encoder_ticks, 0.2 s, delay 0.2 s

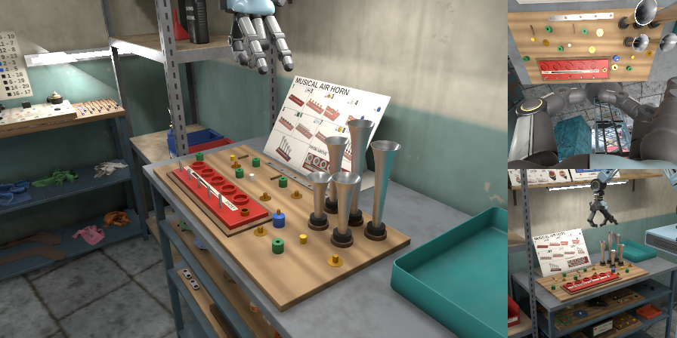R joints -3 34 14 107 -11 42 119, 672 155 382, -2 0 -100, -10 -100 0, 18, tips 0 -22 158, 30 124 157, 0 19 160, -30 124 157. Torso joints 809. Base. Camera 210 -593 523, 48 77 -42, 84 -54 -4
2013,2430,2209,3267,1918,2522,3406,18,0,-22,158,30,124,157,0,19,160,-30,124,157,809,0,0,2048

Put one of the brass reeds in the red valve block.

1986,2501,2209,3216,1894,2501,3389,18,0,-22,158,30,125,157,0,20,160,-30,125,157,809,0,0,2048
